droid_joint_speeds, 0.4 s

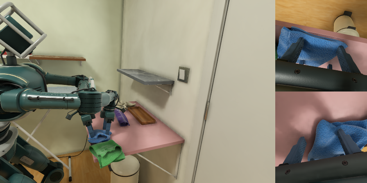R joints 92 25 -102 88 98 -87 -115, 457 -105 25, -16 -8 -98, -4 -99 9, 71. L joints 84 1 -95 101 67 -83 98, 376 -101 24, 26 -10 -96, 8 99 -8, 73. Torso joints 330. Base. Camera 261 -924 490, 41 88 -26, 91 -41 7

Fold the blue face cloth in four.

[0.00, 0.01, 0.01, 0.01, 0.00, 0.02, 0.00, 0.20, 0.00, -0.04, 0.00, -0.05, 0.03, -0.03, -0.01, 0.23, 0.000, 0.000, 0.000, 0.000]
